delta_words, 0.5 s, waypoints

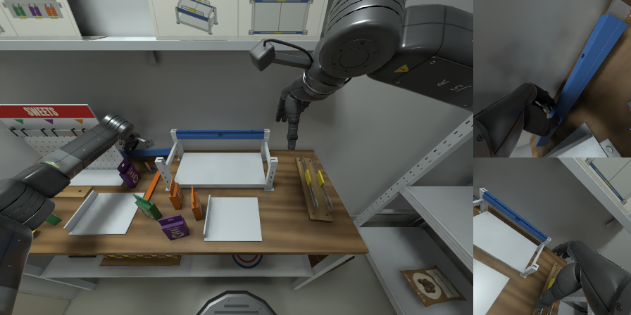R 119 212 324, 0 100 0, 0 0 100, 96, tips 15 -12 123, 21 106 124, 4 106 125, -13 107 122, -28 104 102. L -483 464 537, -53 84 -8, 0 -9 -100, 9, tips 16 -36 122, 21 -60 124, 4 -61 125, -12 -57 122, -28 -59 109. Base. Head 0 37. Camera 522, 0 68 73, 100 0 0

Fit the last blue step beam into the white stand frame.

R right 1 up 1 near 1 tipaway 0 L up 12 close 9t502481493i499516495m501506498r500502500l500502500 B500500500 E500500
